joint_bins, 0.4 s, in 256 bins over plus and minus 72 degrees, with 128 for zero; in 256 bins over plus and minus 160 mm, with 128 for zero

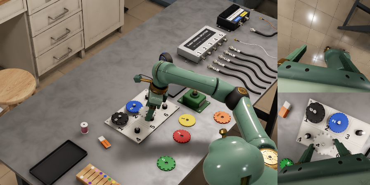R joints 117 57 -75 83 127 -114 38, 663 -365 864, 22 11 -97, 45 -89 0, 69. L joints 88 82 -56 137 136 -122 96, 421 332 782, 0 0 -100, 0 -100 0, 110. Torso joints 87. Camera 58 810 2121, 36 -66 -66, -87 -50 2

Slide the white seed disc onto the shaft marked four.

123 111 138 109 148 107 58 136 128 128 128 128 128 128 128 255 128
